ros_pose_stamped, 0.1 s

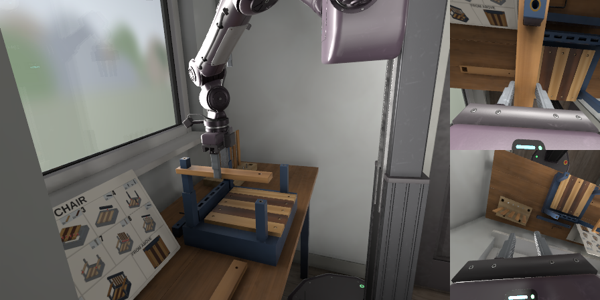R 506 -239 574, 0 0 -100, -25 97 0, 40. L 419 251 271, -1 0 -100, -14 -99 0, 42. Base. Camera 190 931 546, 29 -91 -29, -96 -28 -7
right_pose: {position: {x: 0.5060, y: -0.2395, z: 0.5745}, orientation: {x: 0.125, y: -0.992, z: 0.001, w: 0.002}}
right_gripper: {position: 0.0396}
left_pose: {position: {x: 0.4190, y: 0.2513, z: 0.2711}, orientation: {x: 0.997, y: -0.072, z: -0.007, w: 0.001}}
left_gripper: {position: 0.0416}
base: {forward: 0.0000, left: 0.0000, turn_left: 0.000}

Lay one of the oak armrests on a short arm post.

right_pose: {position: {x: 0.5059, y: -0.2395, z: 0.5745}, orientation: {x: 0.125, y: -0.992, z: 0.001, w: 0.002}}
left_pose: {position: {x: 0.4191, y: 0.2514, z: 0.2421}, orientation: {x: 0.997, y: -0.072, z: -0.006, w: 0.003}}
left_gripper: {position: 0.0317}
base: {forward: 0.0000, left: 0.0002, turn_left: 0.000}
